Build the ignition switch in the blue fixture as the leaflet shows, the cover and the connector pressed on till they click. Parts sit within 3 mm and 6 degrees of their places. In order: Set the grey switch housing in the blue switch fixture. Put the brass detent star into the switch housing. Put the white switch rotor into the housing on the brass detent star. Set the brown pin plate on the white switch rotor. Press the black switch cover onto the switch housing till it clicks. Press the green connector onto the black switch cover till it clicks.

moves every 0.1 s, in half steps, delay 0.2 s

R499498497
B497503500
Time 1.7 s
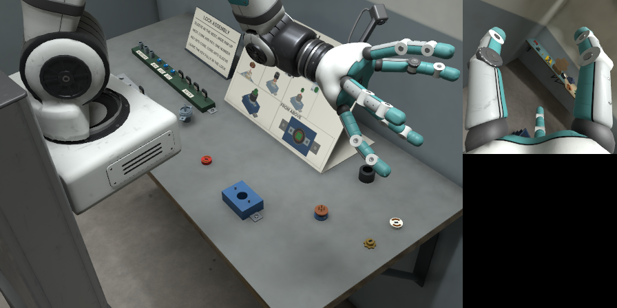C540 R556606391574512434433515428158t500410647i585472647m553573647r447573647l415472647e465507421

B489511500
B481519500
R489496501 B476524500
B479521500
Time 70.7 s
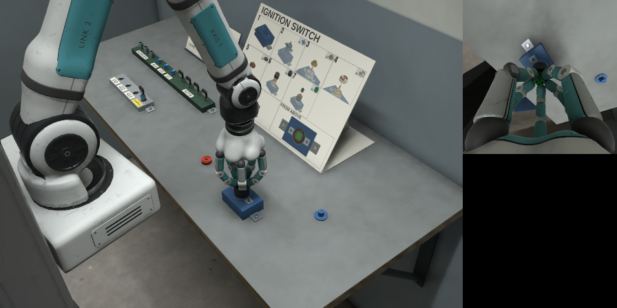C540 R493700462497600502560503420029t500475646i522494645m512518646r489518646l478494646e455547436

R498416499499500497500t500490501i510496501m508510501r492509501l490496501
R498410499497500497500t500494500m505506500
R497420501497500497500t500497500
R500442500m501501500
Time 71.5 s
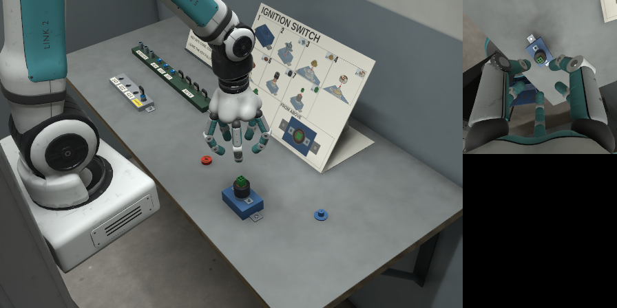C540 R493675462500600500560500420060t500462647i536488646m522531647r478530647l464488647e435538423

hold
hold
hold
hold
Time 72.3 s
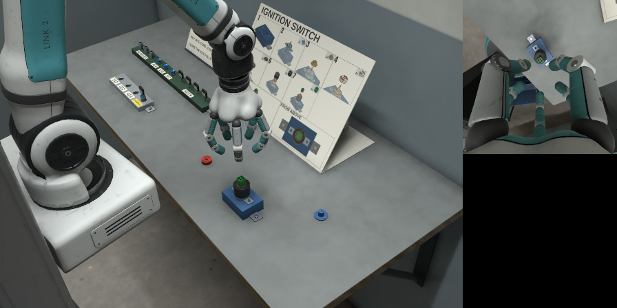C540 R493675463500600500560500420060t500462647i536488646m522531647r478530647l464488647e435538423

hold
hold
hold
hold
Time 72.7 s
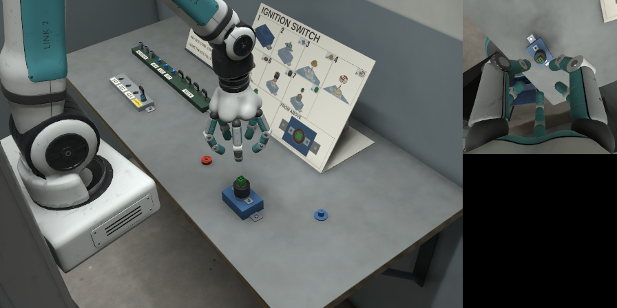C540 R493675463500600500560500420060t500462647i536488646m522531647r478530647l464488647e435538423

done
